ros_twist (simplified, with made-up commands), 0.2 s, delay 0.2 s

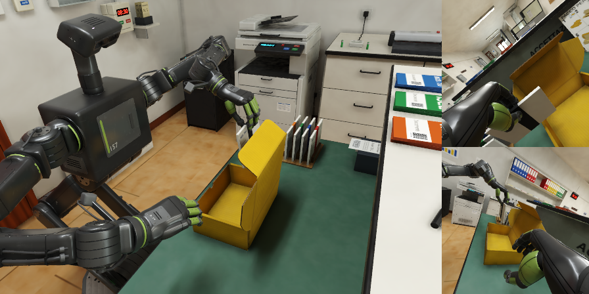R 461 -234 957, -11 51 -85, 44 79 42, 47, tips 15 16 124, 21 78 126, 4 78 125, -13 78 122, -27 81 109. L 476 139 1021, 35 -5 -93, -93 11 -36, 2, tips 16 -41 123, 22 -58 125, 4 -57 124, -12 -55 121, -27 -56 109. Base. Camera 798 -637 1460, -40 75 -52, 89 44 -5

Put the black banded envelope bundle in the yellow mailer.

right_twist: {linear: {x: 0.000, y: -0.002, z: 0.000}, angular: {x: 0.00, y: 0.00, z: 0.00}}
right_gripper: {position: 0.048}
right_thumb: {thumb_x: 0.000, thumb_y: 0.000, thumb_z: 0.000}
right_index: {index_x: 0.000, index_y: 0.000, index_z: 0.000}
right_middle: {middle_x: 0.000, middle_y: 0.000, middle_z: 0.000}
right_ring: {ring_x: 0.000, ring_y: 0.000, ring_z: 0.000}
right_little: {little_x: 0.000, little_y: 0.000, little_z: 0.000}
left_twist: {linear: {x: 0.034, y: -0.209, z: -0.025}, angular: {x: -0.01, y: -0.18, z: 0.00}}
left_gripper: {position: 0.000}
left_thumb: {thumb_x: 0.000, thumb_y: 0.000, thumb_z: 0.000}
left_index: {index_x: 0.000, index_y: 0.000, index_z: 0.000}
left_middle: {middle_x: 0.000, middle_y: 0.000, middle_z: 0.000}
left_ring: {ring_x: 0.000, ring_y: 0.000, ring_z: 0.000}
left_little: {little_x: 0.000, little_y: 0.000, little_z: 0.000}
cmd_vel: {linear: {x: 0.000, y: 0.000}, angular: {z: 0.00}}
